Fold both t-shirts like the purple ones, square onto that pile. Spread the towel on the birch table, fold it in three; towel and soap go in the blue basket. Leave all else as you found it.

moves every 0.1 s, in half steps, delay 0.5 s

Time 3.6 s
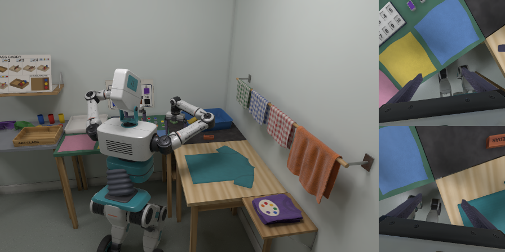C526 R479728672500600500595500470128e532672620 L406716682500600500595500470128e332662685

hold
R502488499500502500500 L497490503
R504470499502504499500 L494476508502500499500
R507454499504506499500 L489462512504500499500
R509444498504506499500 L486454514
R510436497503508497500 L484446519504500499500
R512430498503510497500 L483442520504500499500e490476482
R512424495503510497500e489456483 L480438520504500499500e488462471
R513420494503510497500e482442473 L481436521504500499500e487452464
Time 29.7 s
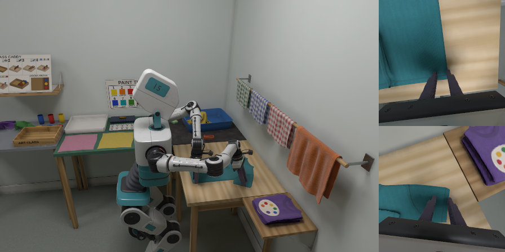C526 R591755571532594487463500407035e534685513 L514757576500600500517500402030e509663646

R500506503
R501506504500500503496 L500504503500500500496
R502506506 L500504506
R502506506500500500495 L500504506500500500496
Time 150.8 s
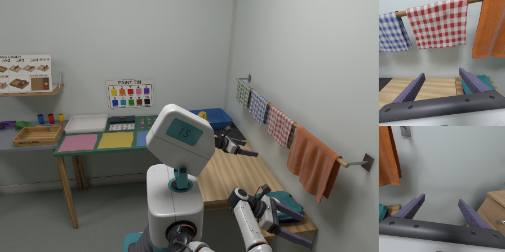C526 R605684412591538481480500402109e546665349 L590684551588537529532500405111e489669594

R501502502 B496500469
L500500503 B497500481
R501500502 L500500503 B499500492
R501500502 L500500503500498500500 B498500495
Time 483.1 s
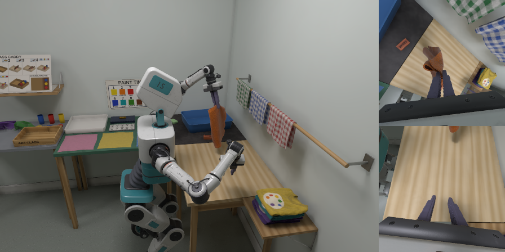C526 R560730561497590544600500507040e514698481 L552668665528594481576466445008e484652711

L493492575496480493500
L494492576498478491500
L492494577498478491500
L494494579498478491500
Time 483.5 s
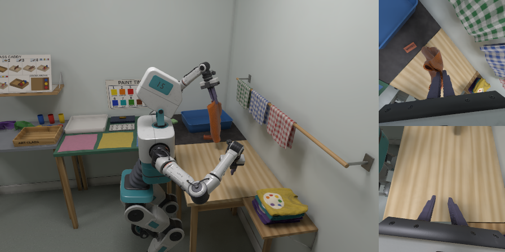C526 R560730561497590544600500507040e514698481 L550666680535592483582461458007e478654717

L495496580498480491500
L495498580498480491500e467514517
L495500586501482492500
L496498590502484490500
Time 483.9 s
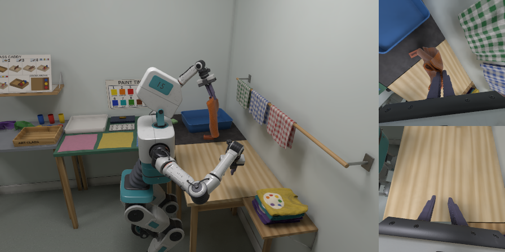C526 R560730561497590544600500507040e514699481 L549664696543589487585455472007e470658723

L498498593501486489500
L497500595501486489500
L498500596501484489500
L501500594501484489500
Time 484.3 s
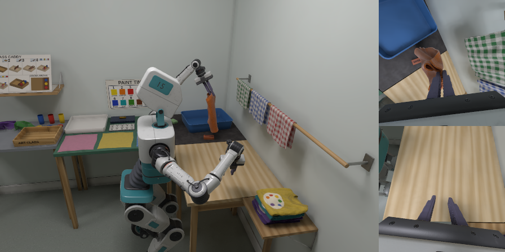C526 R560730561497590544600500507040e514699481 L548663714550586492585449487007e464661727

L503502590502484490500e491504505
L504500588502484490500e493500501
L506500581501486489500e496500501
L508502574501486489500e500502503
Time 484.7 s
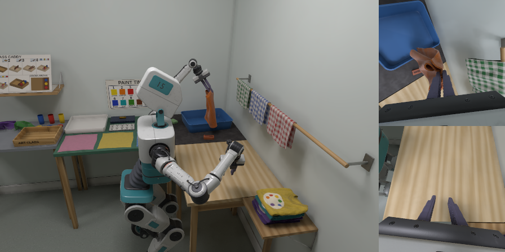C526 R560730561497590544600500507040e514699481 L547663734557582498582443495007e460665730

L510502567502486490500e507504502
L512502561501486492500
L516502550501486492500
L518502540502488490500
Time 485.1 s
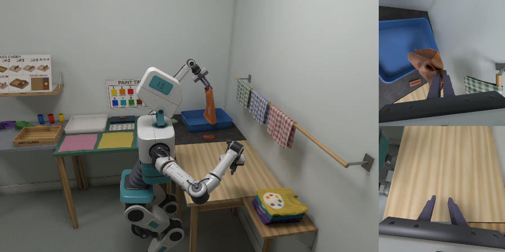C526 R560730561497590544600500507040e514699481 L548663755563577505577437504007e458666731

L519506534502490490500
L521512527501492492500
L525522523502494493500
L529528522503496492500
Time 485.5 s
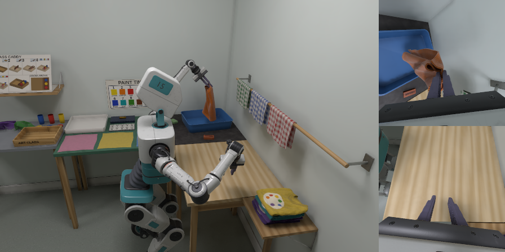C526 R560730561497590544600500507040e514699481 L550664770567573512572432512007e459667731

L531534518502496493500
L530538517502496493500
L530536514502498493500
L529534512500498494500
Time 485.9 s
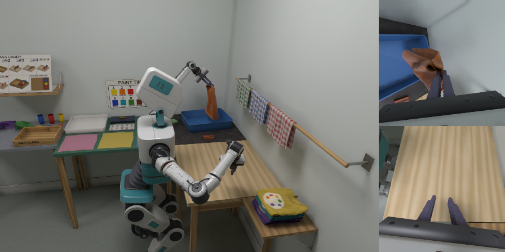C526 R560730561497590544600500507040e514699481 L554666777571569517567427516007e460668731

L525530510500496494500
L521526506
L511514504
L506504500500500497500
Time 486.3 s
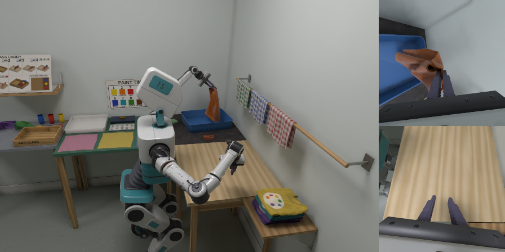C526 R560730561497590544600500507040e514699481 L561673782573565520563424517007e461673733

hold
hold
hold
hold
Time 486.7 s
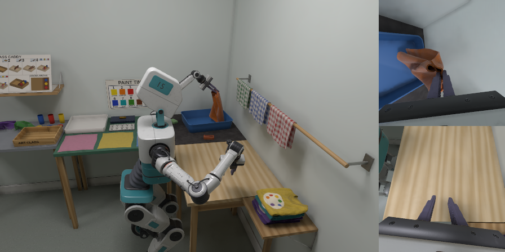C526 R560730561497590544600500507040e514699481 L566680784575562522560422517007e461677734

L497498500
hold
hold
hold
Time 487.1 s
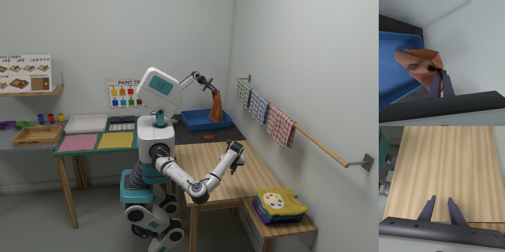C526 R560730561497590544600500507040e514699481 L567681784576561522559421517007e461677734

hold
hold
hold
hold
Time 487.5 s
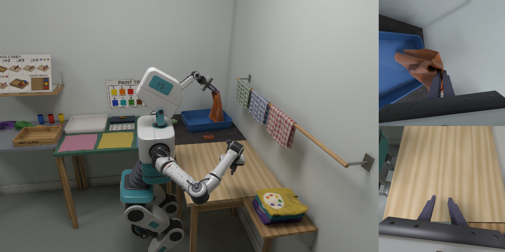C526 R560730561497590544600500507040e514699481 L567681784576561522559421517007e461677734

hold
hold
hold
hold
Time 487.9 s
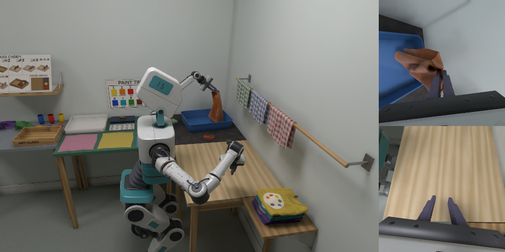C526 R560730561497590544600500507040e514699481 L567681784576561522559421517007e461677734

hold
hold
hold
hold
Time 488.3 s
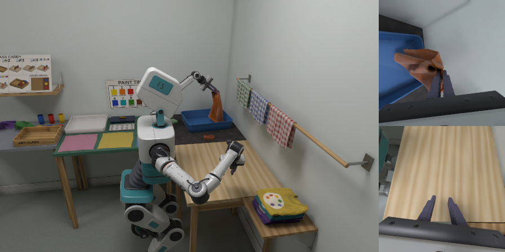C526 R560730561497590544600500507040e514699481 L567681784576561522559421517007e461677734

hold
hold
hold
hold
